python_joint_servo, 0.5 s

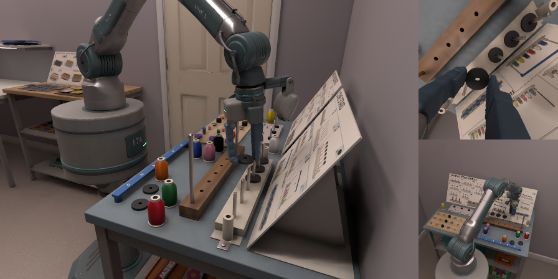R joints 23 46 82 8 48 37, 649 -241 122, 11 6 -99, 90 42 13, 41. Torso joints 236. Base. Camera 716 -834 395, -27 89 -37, 95 30 1
arm.servo_j([0.408, 0.796, 1.428, 0.132, 0.839, 0.645])
arm.gripper.move(0.041)
torso.move(0.236)
base.move(0.000, 0.000, 0.000)

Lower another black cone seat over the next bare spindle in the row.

arm.servo_j([0.403, 0.830, 1.394, 0.138, 0.829, 0.647])
arm.gripper.move(0.030)
